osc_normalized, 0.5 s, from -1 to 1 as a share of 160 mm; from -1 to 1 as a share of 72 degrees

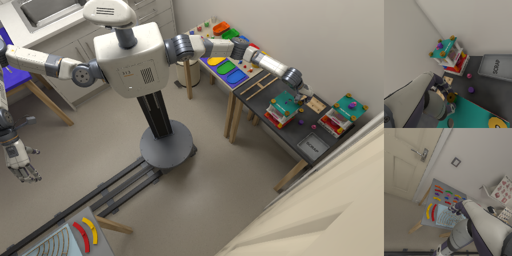R 390 -487 406, 0 0 -100, 100 0 0, 96, tips 15 -12 123, 21 106 124, 4 106 125, -13 107 122, -28 104 102. L 354 785 167, 0 0 -100, -29 -96 0, 18, tips 15 -28 124, 24 -63 126, 6 -59 125, -10 -40 66, -21 -39 59. Base. Camera 891 59 1276, -46 9 -88, 30 95 -6

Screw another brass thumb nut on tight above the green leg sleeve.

[0.000, 0.000, 0.000, 0.000, 0.000, 0.000, -1.00, 0.000, 0.000, 0.000, 0.000, 0.000, 0.000, 0.000, 0.000, 0.000, 0.000, 0.000, 0.000, 0.000, 0.000, 0.000, 0.004, 0.003, 0.002, 0.002, 0.000, -0.662, 0.97, 0.001, -0.026, -0.005, -0.005, 0.026, -0.008, 0.000, 0.025, -0.007, 0.001, 0.001, -0.026, 0.005, -0.007, -0.022, 0.000, 0.000, 0.000]
